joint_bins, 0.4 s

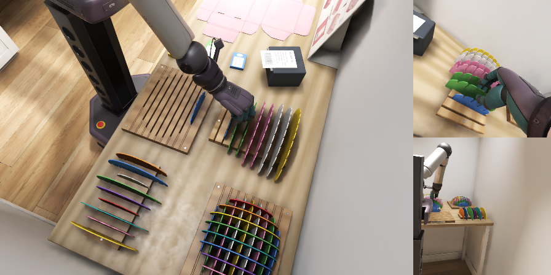R joints 31 55 24 97 -37 -9 2, 640 -58 84, 13 3 -99, 97 22 14, 9, tips 15 35 124, 24 59 125, 7 59 125, -10 40 66, -21 39 59. Torso joints 741. Base. Camera 778 -460 754, -23 38 -90, 82 57 3

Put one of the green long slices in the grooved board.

128 128 128 128 128 128 128 2 128 132 128 128 125 128 128 125 128 128 128 128 128 128 128 128 128 128 128
